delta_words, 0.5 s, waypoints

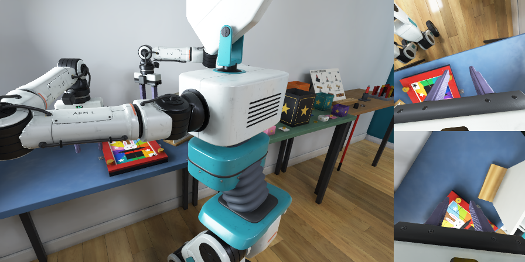R -229 340 1023, 0 100 0, 87 1 -49, 57. L -358 362 637, 0 100 0, -94 0 -35, 57. Base. Camera 1323, 1 42 91, 100 -3 0

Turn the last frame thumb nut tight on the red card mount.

R right 14 up 57 away 26 tipaway 0 L tipaway 0
